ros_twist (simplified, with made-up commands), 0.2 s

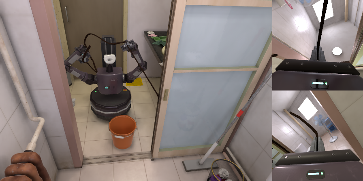R 447 -201 924, 99 10 5, 11 -80 -59, 4. L 576 141 1112, 89 -18 42, -5 88 48, 4. Camera 1818 22 1556, -82 13 -56, 13 99 4

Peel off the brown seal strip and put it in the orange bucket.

right_twist: {linear: {x: -0.019, y: -0.006, z: 0.203}, angular: {x: 0.26, y: -0.46, z: 0.14}}
right_gripper: {position: 0.000}
left_twist: {linear: {x: 0.000, y: 0.000, z: 0.000}, angular: {x: 0.00, y: 0.00, z: 0.00}}
left_gripper: {position: 0.000}
